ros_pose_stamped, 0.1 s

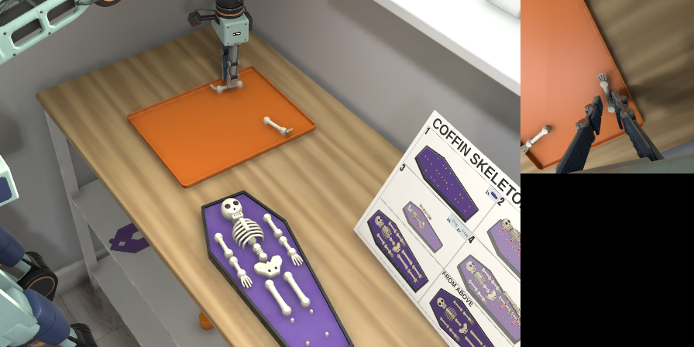R 697 105 846, -3 1 -100, 24 97 0, 21. Base. Camera -65 -1081 1930, 41 57 -71, 81 -58 1
pose: {position: {x: 0.6973, y: 0.1046, z: 0.8460}, orientation: {x: -0.123, y: -0.992, z: -0.001, w: 0.013}}
gripper: {position: 0.0213}
base: {forward: 0.0000, left: 0.0000, turn_left: 0.000}

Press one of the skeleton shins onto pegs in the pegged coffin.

pose: {position: {x: 0.6968, y: 0.1074, z: 0.8370}, orientation: {x: -0.117, y: -0.993, z: -0.002, w: 0.015}}
base: {forward: -0.0001, left: 0.0000, turn_left: 0.000}
